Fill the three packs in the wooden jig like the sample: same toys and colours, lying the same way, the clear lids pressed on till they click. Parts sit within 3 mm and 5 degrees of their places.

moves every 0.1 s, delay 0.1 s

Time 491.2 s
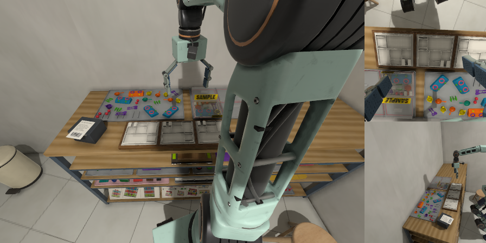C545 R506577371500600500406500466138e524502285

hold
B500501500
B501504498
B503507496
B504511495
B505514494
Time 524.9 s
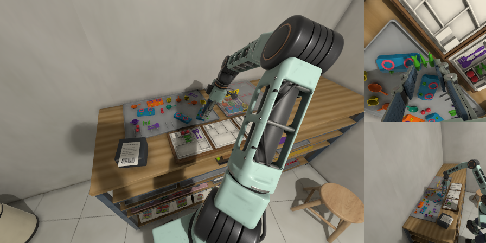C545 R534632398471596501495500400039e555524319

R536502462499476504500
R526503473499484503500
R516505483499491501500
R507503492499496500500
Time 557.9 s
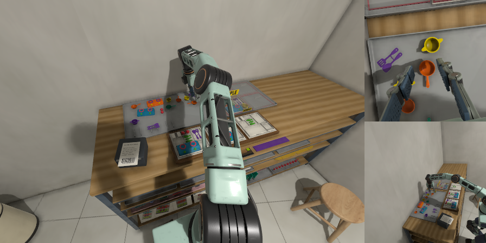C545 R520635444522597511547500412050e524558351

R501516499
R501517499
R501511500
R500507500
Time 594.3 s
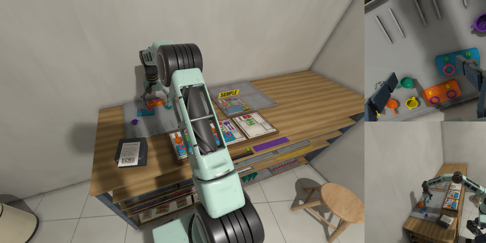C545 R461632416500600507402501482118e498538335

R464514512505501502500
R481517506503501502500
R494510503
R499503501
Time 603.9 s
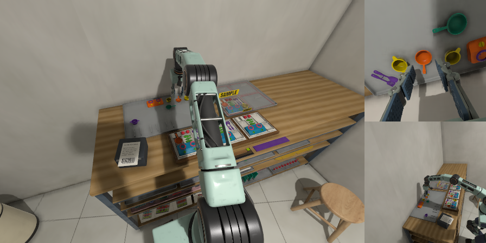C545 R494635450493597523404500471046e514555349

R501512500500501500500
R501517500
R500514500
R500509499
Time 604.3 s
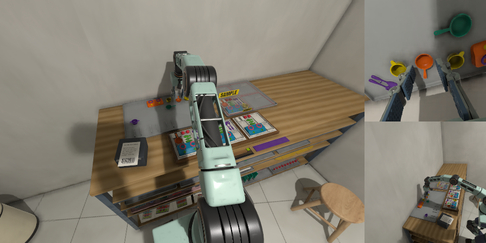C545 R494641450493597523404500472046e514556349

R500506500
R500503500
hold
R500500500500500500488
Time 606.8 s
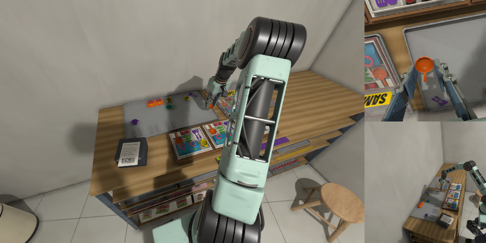C545 R545630417490597522409500458037e544524324

R552500466499496500500
R553500466499496500500
R552500467499496500500
R548502468499496500500
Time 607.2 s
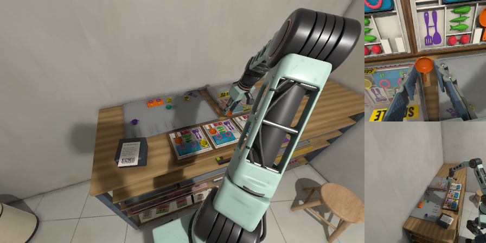C545 R571631401488597521413500451037e557520312

R536503476
R522504486500499499500
R510503494
hold
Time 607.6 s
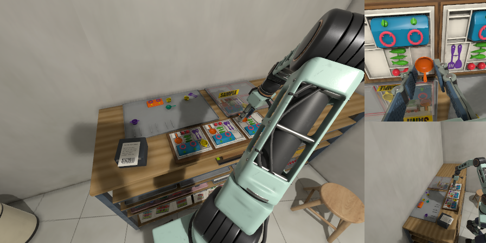C545 R584632392487597521414500449037e561520309

hold
hold
R500506500
R500511500500499500500
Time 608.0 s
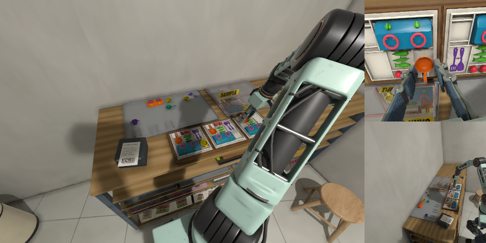C545 R585632392488597521414500448037e562520309

R500512500
R500508500
R500505500
R500503500500500500510
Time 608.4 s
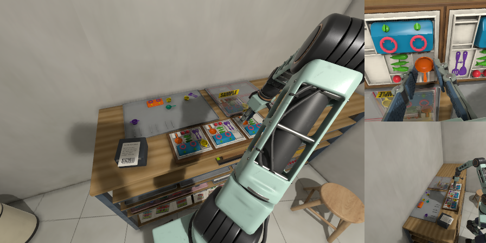C545 R585637392488597520415500448037e563522310

R500502500500500500507
hold
hold
hold
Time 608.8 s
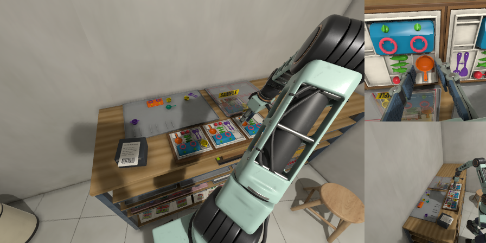C545 R585637392488597520415500448044e563522310

hold
R500489499
R497481502500500501503
R485485513501498501500
R470495526501495502500
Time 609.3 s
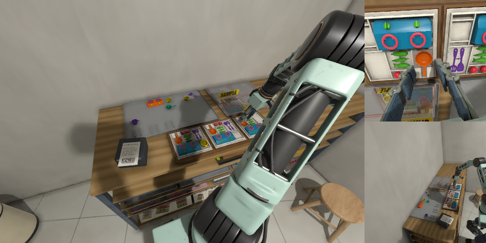C545 R583632394487597521415500447044e561520310

R458500535502493503500
R452500539503492504500
R449500541504491505500
R451500541504490505500
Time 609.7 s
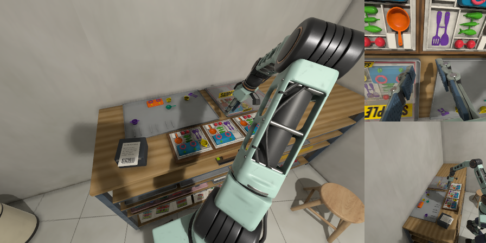C545 R565631408480596522421498438047e559524316

R450500541505490505500
R450500540505490505500
R451499540505490505500
R451499541506490505500
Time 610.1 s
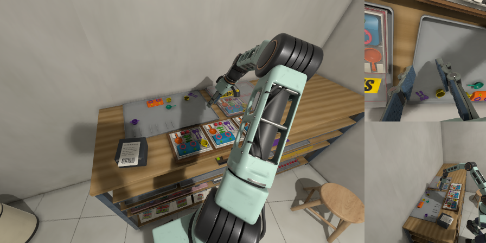C545 R543631426469592523432496426047e557532327

R450500541506491505500
R449500541506491505500
R453502539506492504500
R456504536506493504500
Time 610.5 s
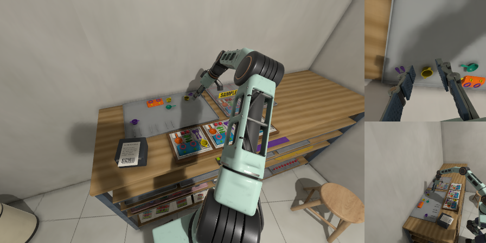C545 R521631444459588525444497417047e551545340

R467508527505495503500
R482511516503498502500
R493507507
hold
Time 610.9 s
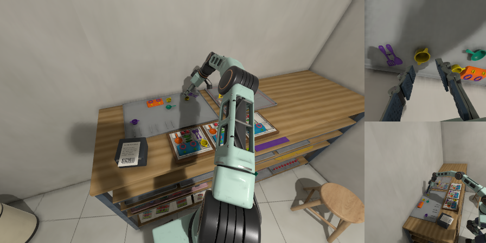C545 R508635454454585526450499414047e544559349

R500499500501500500500
hold
R501501501
R501507501
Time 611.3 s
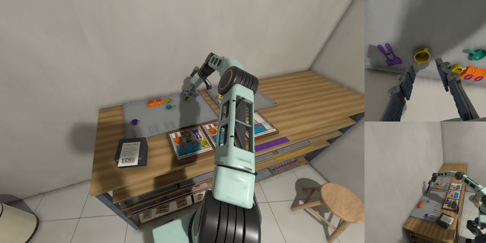C545 R508635454454585527450500414047e544559349

R500514501500501500500
R499514501
R499510501
R500507500
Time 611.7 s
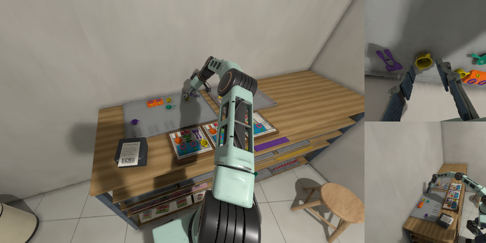C545 R508640454454585527449500414047e544561349

R500505500
R500502500
R500501500
R500500500500500500483
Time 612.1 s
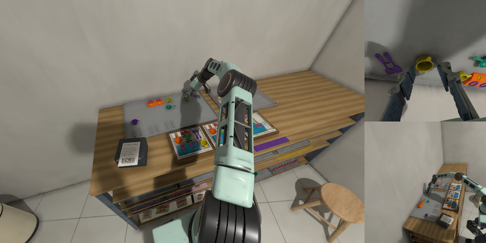C545 R508642454455585527449500414047e544562350

hold
hold
hold
hold
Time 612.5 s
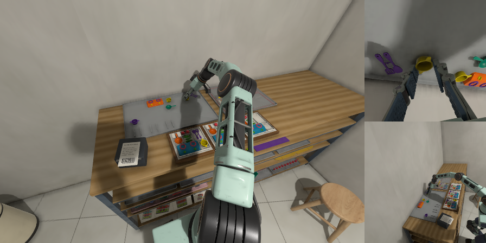C545 R508642454455585527449500414034e544562350

hold
R500500500500500500494
hold
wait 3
R500489500
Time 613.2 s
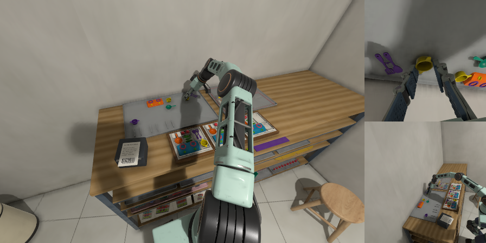C545 R508642454455585527449500414034e544562350

R502477498
R514473491
R528477483
R542485474500501501500
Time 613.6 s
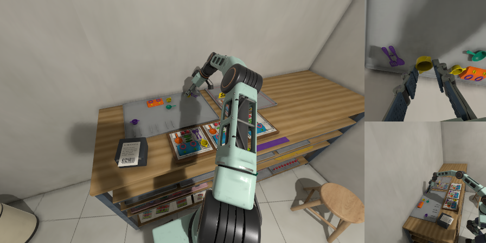C545 R512633452455585528448501414034e545556347

R552494468
R555499466499501500500
R556501465
R556500464499501500500
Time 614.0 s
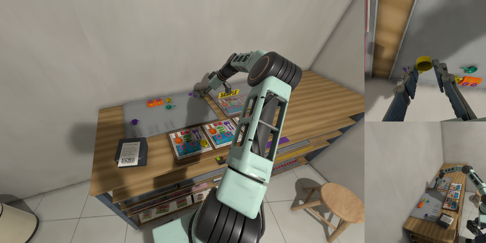C545 R535630438455585529447501415034e559545336

R556501465499501500500
R555500466499501500500
R556500465499501500500
R556500465499501500500
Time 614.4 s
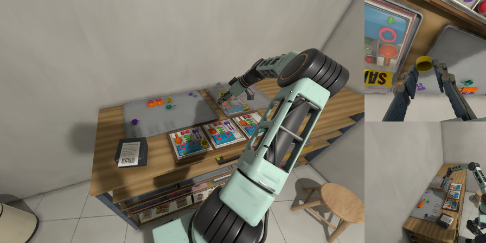C545 R563630421456585530445501417034e574538320

R554501466499501500500
R555500466499501500500
R556500465499501500500
R556501465500501500500
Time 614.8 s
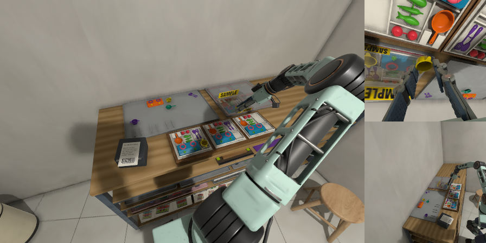C545 R584630408456585530444500417034e581538313

R554501466500501500500
R555500466
R551501468499501500500
R538504476
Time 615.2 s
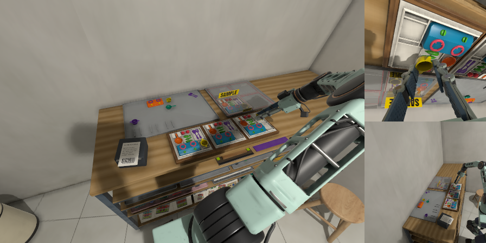C545 R611630391457585531442500419034e591542303

R524504486
R512503493
hold
R500500500500501499500
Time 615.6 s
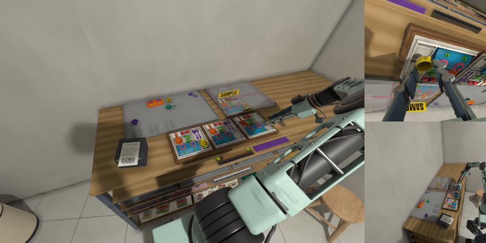C545 R618631387457585531442500419034e594545302

hold
hold
R500506500
R500512500e506507498
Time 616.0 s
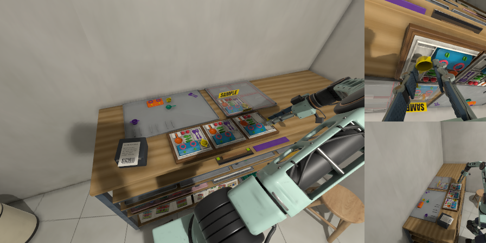C545 R618632387458585531441500419034e594545301

R500513500e506507498
R500509500e503504500
R500505500e501502501
R500503500500500500510
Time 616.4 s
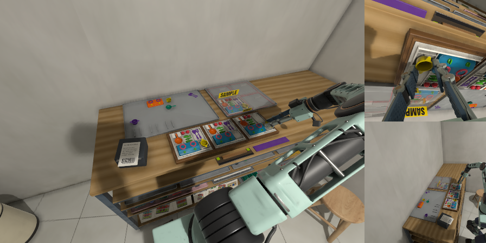C545 R618636387457585531441500419034e595547301

R500501500500500500506
hold
hold
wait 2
R500490501
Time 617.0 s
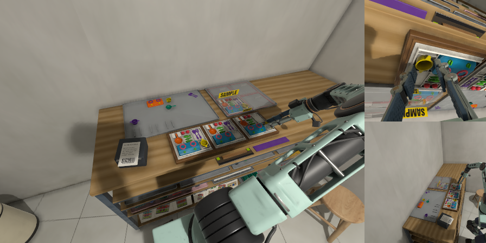C545 R618637387457585531441500419040e595547301

R497481502500501500507
R482484508499502500500
R465494515498504500500
R452499523498505499500
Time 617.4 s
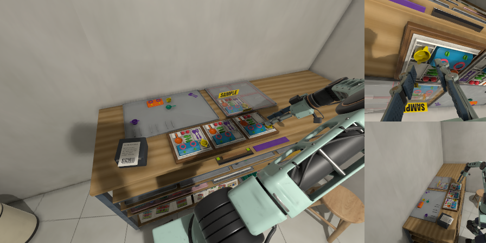C545 R615631388458585531440500420046e593543301

R446499525498506498500
R442499526497508498500
R443500526497508498500
R444500526497508499500
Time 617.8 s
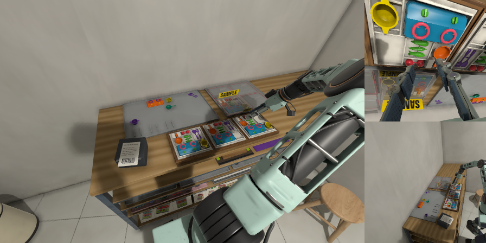C545 R588631400464588532431498427047e579531307

R442500526497509499500
R441499527497509498500
R444499526498509498500
R442500527498509498500
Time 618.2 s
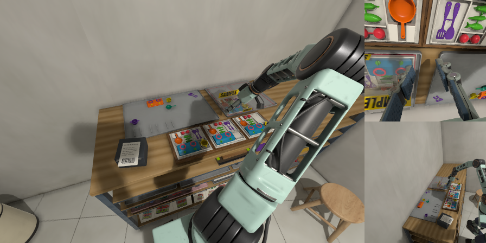C545 R566631410469590532423496436047e568527313

R443500526498510498500
R443499526498510498500
R443499527498509498500
R443499527499509498500
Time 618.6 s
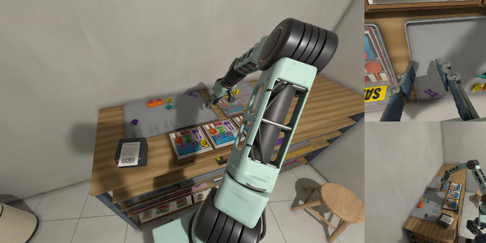C545 R537631423478592532414497450047e546525325

R443500526499510499500
R443500526499509499500
R442500527499509498500
R442500526500509498500
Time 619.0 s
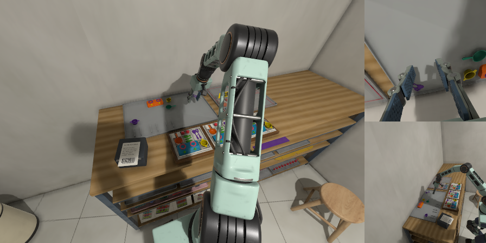C545 R511631435484593532407497462047e527531334

R441500526500508499500
R445502526500508499500
R448504524500507499500
R461508517501505499500
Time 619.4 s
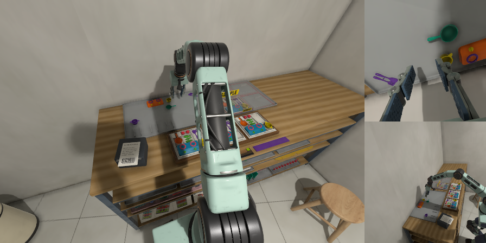C545 R489632445490594533404499473047e514539340

R478511510
R492507505501501500500
R498502502
hold
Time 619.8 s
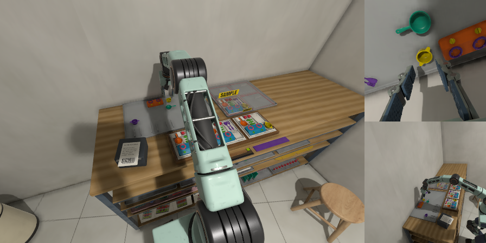C545 R478635450493594533402500478047e505549344

hold
R500507498
R499513496500501500500
R499514497
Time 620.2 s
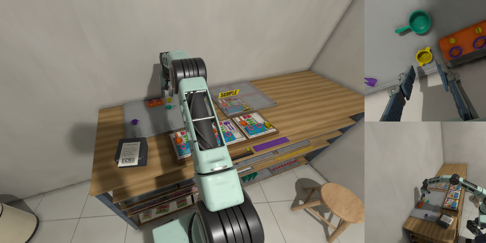C545 R478636450493594534402500478047e505549344

R500510499
R501507499
R500504500
hold
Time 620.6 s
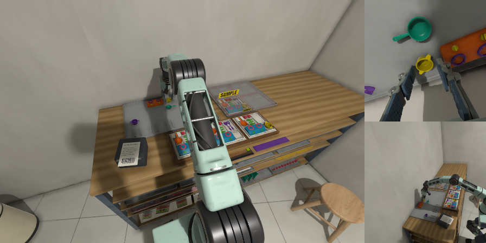C545 R477641449493594533402500479047e504549344

hold
R500500500500500500483
hold
hold
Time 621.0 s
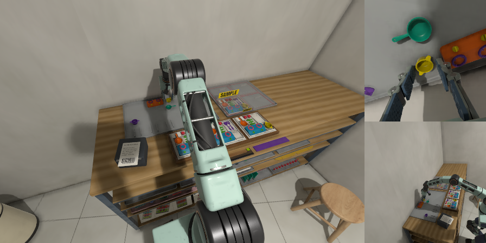C545 R477642449493594533402500479041e504550344

hold
hold
hold
R500500500500500500494
hold
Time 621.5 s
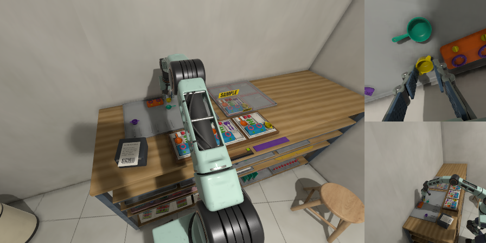C545 R477642449493594533402500479034e504550344

hold
R500488500
R502477498
R512472490500498500500
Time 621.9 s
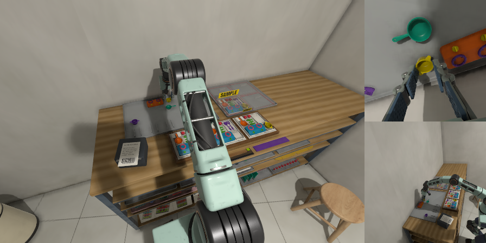C545 R477640449493594533402500479034e504549344

R524478481499495500500
R536486471499493500500
R545494463498491500500
R547498460498490500500
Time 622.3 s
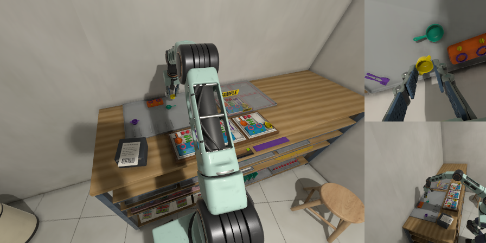C545 R487630441491594533404501473034e512536337

R548500460498489500500
R548501460498489499500
R549501460498488499500
R548500460498488500500
